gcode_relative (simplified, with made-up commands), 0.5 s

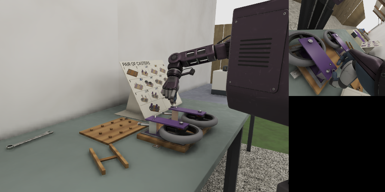R 501 -34 96, 0 -1 -100, -71 70 0, 13, tips 14 21 90, 15 57 92, 5 37 62, -8 34 55, -18 33 50. Base. Camera -223 436 307, 89 -41 -21, -41 -91 1

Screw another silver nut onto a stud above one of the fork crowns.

G91 G1 X1.3 Y5.4 Z0.9 A0.1 B-0.3 C1.3 S12.9
